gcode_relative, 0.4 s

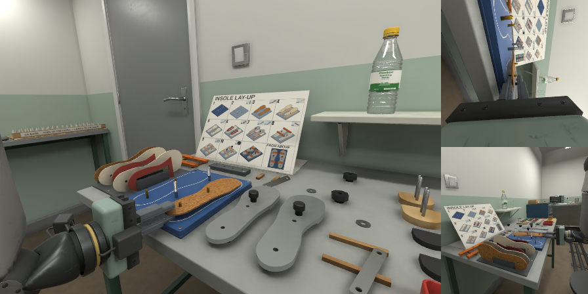R 395 301 16, 100 -6 -6, 6 0 100, 11. Base. Camera 171 -1 222, 78 58 -22, 59 -81 -3

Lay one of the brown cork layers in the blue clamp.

G91 G1 X-14.5 Y0.6 Z0.1 A0.0 B0.0 C0.0 S10.8
